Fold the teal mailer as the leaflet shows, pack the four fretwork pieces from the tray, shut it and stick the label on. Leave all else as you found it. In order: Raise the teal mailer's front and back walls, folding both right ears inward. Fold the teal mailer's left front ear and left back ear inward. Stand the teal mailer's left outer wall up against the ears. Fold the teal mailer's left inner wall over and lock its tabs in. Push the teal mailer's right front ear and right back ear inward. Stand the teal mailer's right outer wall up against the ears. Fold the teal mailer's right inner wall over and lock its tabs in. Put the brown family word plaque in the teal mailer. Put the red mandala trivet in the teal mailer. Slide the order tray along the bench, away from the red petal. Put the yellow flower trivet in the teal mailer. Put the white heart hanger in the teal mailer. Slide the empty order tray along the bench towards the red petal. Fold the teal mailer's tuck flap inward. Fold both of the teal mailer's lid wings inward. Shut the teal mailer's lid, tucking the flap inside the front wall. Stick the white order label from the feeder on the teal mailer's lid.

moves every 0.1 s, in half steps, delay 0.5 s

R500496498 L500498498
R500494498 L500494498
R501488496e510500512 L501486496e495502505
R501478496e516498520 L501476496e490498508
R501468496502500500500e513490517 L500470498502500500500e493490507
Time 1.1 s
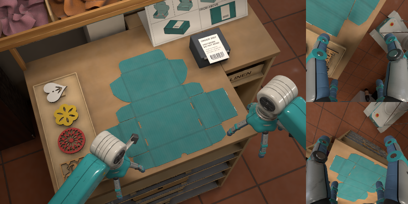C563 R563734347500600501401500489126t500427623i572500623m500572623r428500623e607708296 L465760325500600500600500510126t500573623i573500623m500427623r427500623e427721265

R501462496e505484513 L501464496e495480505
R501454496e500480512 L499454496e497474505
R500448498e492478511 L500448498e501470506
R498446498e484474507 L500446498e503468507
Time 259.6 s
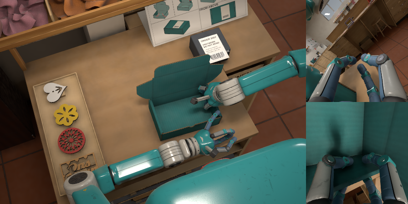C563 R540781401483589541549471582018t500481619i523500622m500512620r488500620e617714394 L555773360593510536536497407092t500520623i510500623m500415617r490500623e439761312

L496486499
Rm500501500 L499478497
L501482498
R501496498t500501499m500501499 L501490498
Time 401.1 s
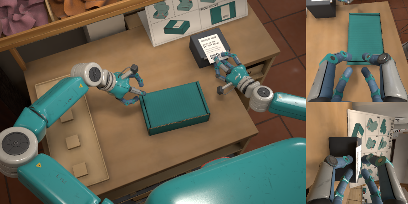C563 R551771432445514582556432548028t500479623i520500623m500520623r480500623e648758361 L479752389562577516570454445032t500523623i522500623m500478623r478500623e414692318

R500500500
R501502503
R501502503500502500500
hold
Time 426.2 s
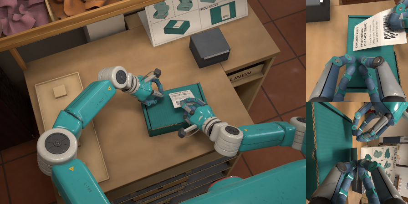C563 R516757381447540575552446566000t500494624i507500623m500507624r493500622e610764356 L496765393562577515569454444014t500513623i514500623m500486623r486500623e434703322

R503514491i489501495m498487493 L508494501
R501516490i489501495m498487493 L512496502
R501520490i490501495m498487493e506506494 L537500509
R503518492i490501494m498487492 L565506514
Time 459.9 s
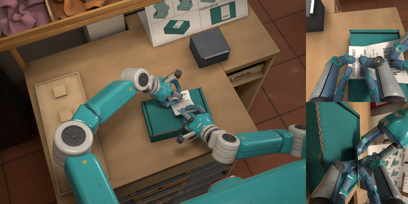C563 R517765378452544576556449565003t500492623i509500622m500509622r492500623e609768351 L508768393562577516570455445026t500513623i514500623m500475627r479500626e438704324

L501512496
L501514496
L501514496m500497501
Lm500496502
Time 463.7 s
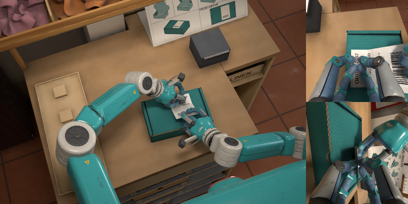C563 R518765374450544575554449566007t500492623i513500622m500513622r492500623e610769350 L515772394562577516570455445008t500513623i514500623m500492621r491500621e444707328

Ri503500500m500503500 Lm500478507r480500506
Ri504500500m500504500 Lm500477507r480500506
Ri504500500m500504500 Lm500476507r479500507
Ri504500501m500505501 Lm500476507r479500507
Ri505500501m500505501 Lm500475507r478500507
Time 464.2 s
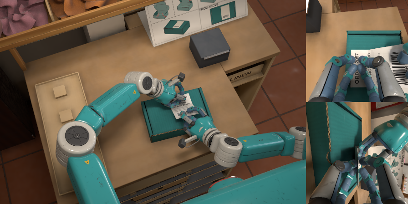C563 R518765374450544575554449566011t500492623i517500622m500517622r492500623e610769350 L515772394562576516570455445009t500513623i514500623m500491621r491500621e444707328

Ri505500501m500505501 Lm500475507r478500507
Ri505500501m500505501 Lm500474507r477500507
R501498498i505500500m500505500 Lm500474507
R502498494m500503500e501498504 Lm500473507r476500506
R502498494i502500500 Lm500473507
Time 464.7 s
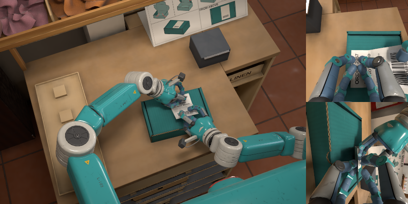C563 R518765374450544575555449566016t500492623i522500623m500522622r492500623e610769350 L515772394562576516570455445010t500513623i514500623m500490622r489500622e444707328

Lm500472507r476500506
Lr476500506
Lm500472507r476500506
hold
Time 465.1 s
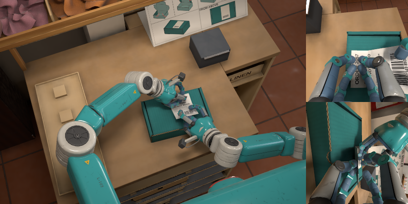C563 R518765374450544575555449566022t500492623i527500623m500527623r492500623e610768350 L515772394562576516570455445011t500513623i514500623m500489622r488500622e444707328

hold
R502498494 Lm500472506
R503498486
R502500488 Lr476500506
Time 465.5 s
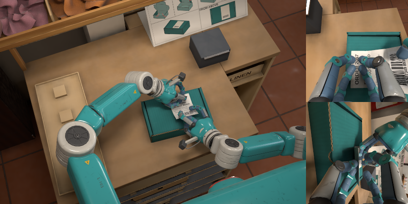C563 R518765373450544575554449566021t500493623i528500623m500528623r492500623e610768351 L515771394562576516570455445013t500513623i514500623m500487623r487500623e444707328

R501500496
Lm500472506r477500506
hold
Lm500472507
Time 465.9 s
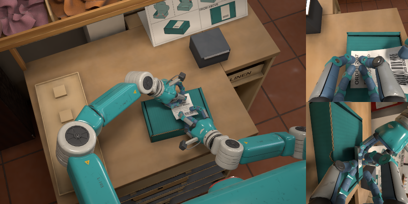C563 R519765372450544575555449566021t500493623i528500623m500528623r492500623e610769350 L515771394562576516570455445013t500513623i514500623m500487623r486500623e444707328

hold
R499500502 Lm500471507
hold
Lr478500506
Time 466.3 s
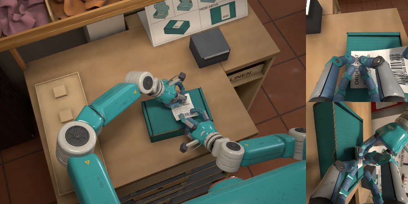C563 R519765371450544575555449566021t500493623i528500623m500528623r492500623e610769349 L515771394563576516570455444013t500513623i514500623m500487623r486500623e444707328

hold
hold
R501500498
R502500494
R501498492 Lr479500506
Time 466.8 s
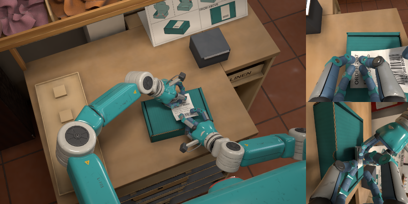C563 R519765371450544575555449566021t500493623i528500623m500528623r492500623e610769349 L515771394563576516570455444014t500513623i514500623m500486623r485500623e444706328

R501498490
R501500490 Lm500472506
R503498491
R503498492
R501500492 Lr480500506
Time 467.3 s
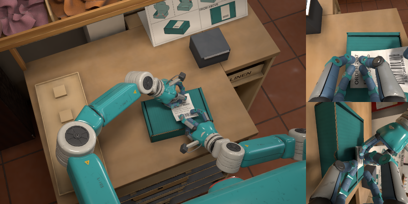C563 R519765369450544575555449566021t500493623i528500623m500528623r492500623e610770349 L515771394563576516570455444014t500513623i514500623m500486623r485500624e444706328

hold
R500498500
Lr480500505
hold
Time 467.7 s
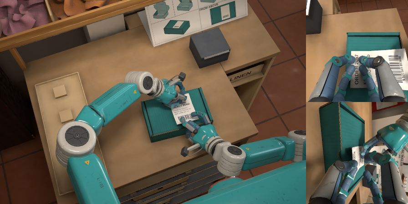C563 R520765367450544575555449566021t500493623i528500623m500528623r492500623e610770348 L515771394563576516570455444014t500513623i514500623m500486624r485500624e444706328

R503498503t500492500i491500500m500491500r490500500 Lr481500505
R525488509503502499500t500480500i499500500m500500501r481500500e518494510
R548476514506504496500t500477500i509500500m500510500r474500500e531490515 Lm500473505
R557472518508506494500t500479500i513500500m500513500r479500500e537488515
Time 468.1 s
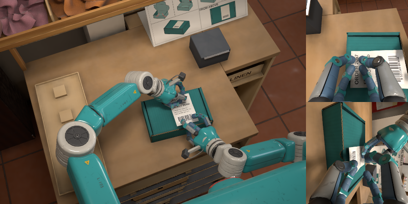C563 R520765366450544575555449566021t500493623i528500623m500528623r492500623e610771347 L515771394563576516570455444014t500513623i514500623m500486624r486500624e444706328

R556472522e544488513
R553474529495494502500e568480517 Lr482500505
R551476537485482507500r497500500
R551476541482476511500
R548476540479474512500e604474487
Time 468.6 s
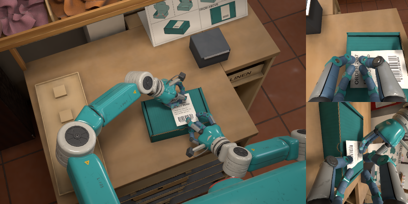C563 R527762368452543577555446564044t500472623i530500623m500530623r473500623e615769350 L515771394563576516570455444014t500513623i514500623m500486623r486500624e444706328

R548476540479474512500e595476476
R549476540479474512500
R549478540479474512500 Lm500474506
R544478538479478512500 Lr483500505
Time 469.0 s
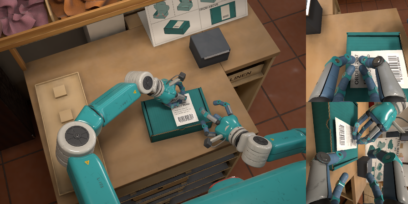C563 R539756374446545571551451571060t500464623i537500623m500537623r464500623e634763353 L515771394563576516570455444014t500513623i514500623m500486623r486500624e444706328

R528484524487486508500
Lr483500504
hold
hold
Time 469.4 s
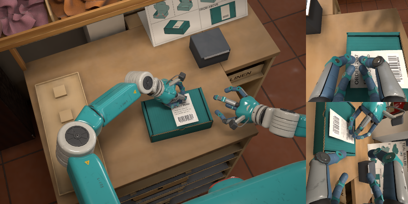C563 R549751382429549551539467586060t500464623i537500623m500537623r463500623e656752350 L515771394563576516570455444014t500513623i514500623m500486623r486500624e444707328

L496508492m500475506
L498494487r484500505
L501492473r488500504
L503498461m500482503r493500502
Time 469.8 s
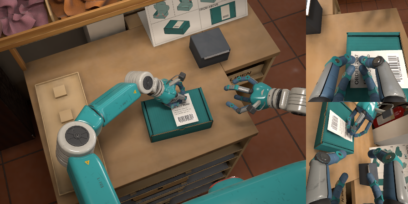C563 R554749386423549541533475591060t500464623i537500623m500537623r463500623e662746350 L515771394563576516570455444014t500513623i514500623m500486623r485500623e444707328

L505508468m500489502r499500500
L502518482m500495501r503500499
L502526488m500499500r507500498
L502530488m500501500r510500497
